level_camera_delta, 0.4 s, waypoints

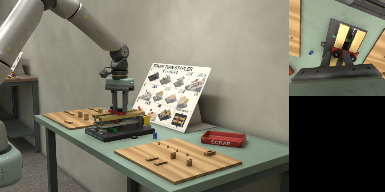R -98 262 1338, 0 100 0, -84 0 55, 38. Base. Camera 373, 0 16 99, 100 0 0

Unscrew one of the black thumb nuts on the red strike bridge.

R500501500500500500462
